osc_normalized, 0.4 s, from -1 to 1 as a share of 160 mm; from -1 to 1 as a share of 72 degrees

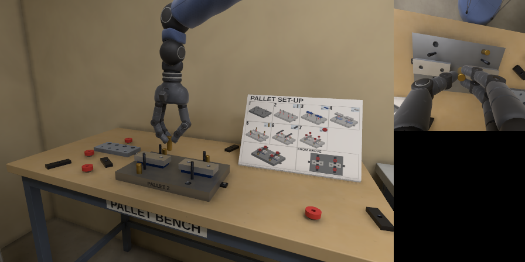R 561 -382 1014, 1 4 -100, 21 98 4, 5, tips 0 -14 176, 15 13 178, -15 13 178. Base. Camera -187 -543 1239, 96 10 -26, 10 -99 1

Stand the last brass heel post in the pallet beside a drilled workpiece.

[-0.376, -0.338, -0.147, 0.003, -0.003, 0.000, 1.00, 0.000, 0.000, 0.000, 0.000, 0.000, 0.000, 0.000, 0.000, 0.000, 0.000, 0.000, 0.000]
